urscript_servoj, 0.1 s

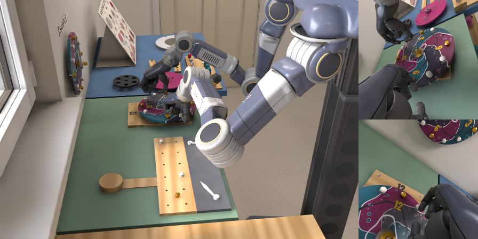R joints 23 18 -18 101 7 -80 -1, 519 -243 60, 0 0 -100, 100 -3 0, 12, tips 18 28 106, 17 66 108, 7 44 74, -9 40 63, -21 39 57. L joints 22 54 -92 98 38 -59 26, 415 -77 50, 0 -1 -100, -60 80 -1, 12, tips 18 -28 106, 17 -66 107, 7 -44 73, -10 -39 64, -22 -40 57. Torso joints 595. Base. Camera 358 1080 760, 4 -85 -52, -100 -5 -1
servoj([0.4042, 0.3059, -0.3200, 1.7568, 0.1207, -1.3956, -0.0205]) # right
rq_move(222) # right
set_thumb([0.018, 0.028, 0.106]) # right
set_index([0.017, 0.066, 0.108]) # right
set_middle([0.007, 0.044, 0.074]) # right
set_ring([-0.009, 0.040, 0.063]) # right
set_little([-0.021, 0.039, 0.057]) # right
servoj([0.3805, 0.9414, -1.6032, 1.7080, 0.6711, -1.0254, 0.4586]) # left
rq_move(224) # left
set_thumb([0.018, -0.028, 0.106]) # left
set_index([0.017, -0.066, 0.107]) # left
set_middle([0.007, -0.044, 0.073]) # left
set_ring([-0.010, -0.039, 0.064]) # left
set_little([-0.022, -0.040, 0.057]) # left
set_torso([0.595])
set_base([0.000, 0.000, 0.0000])

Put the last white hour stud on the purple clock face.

servoj([0.3541, 0.2886, -0.3646, 1.7874, 0.1653, -1.4088, -0.0724]) # right
set_ring([-0.009, 0.040, 0.065]) # right
set_little([-0.021, 0.039, 0.059]) # right
servoj([0.5707, 0.9162, -1.6766, 1.8313, 0.6079, -1.0690, 0.5156]) # left
set_middle([0.007, -0.043, 0.074]) # left
set_ring([-0.010, -0.039, 0.066]) # left
set_little([-0.021, -0.040, 0.059]) # left
set_base([0.000, 0.000, -0.0001])
